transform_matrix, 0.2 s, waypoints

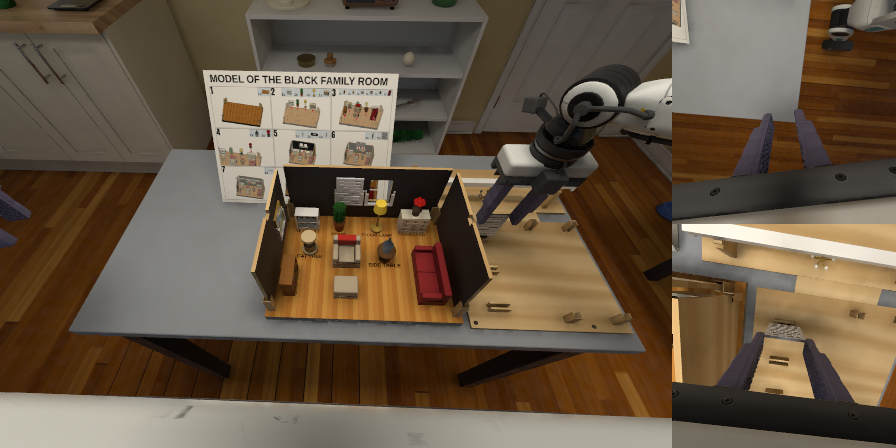R 498 -313 113, 4 0 -100, 0 -100 0, 55. L 330 410 286, 0 0 -100, -97 -23 0, 30. Base. Head 2 54. Camera 143 2 564, 59 2 -81, 3 -100 0
right matrix: 0.999 -0.001 0.039 0.498 -0.001 -1.000 0.001 -0.313 0.039 -0.001 -0.999 0.113; gripper: 0.055
left matrix: 0.233 -0.972 0.001 0.330 -0.972 -0.233 -0.001 0.410 0.002 -0.001 -1.000 0.286; gripper: 0.030
base: 0.000 0.000 0.000
head: 0.033 0.944

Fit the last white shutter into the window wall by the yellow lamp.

right matrix: 0.999 -0.001 0.037 0.498 -0.001 -1.000 0.001 -0.313 0.037 -0.001 -0.999 0.147; gripper: 0.051
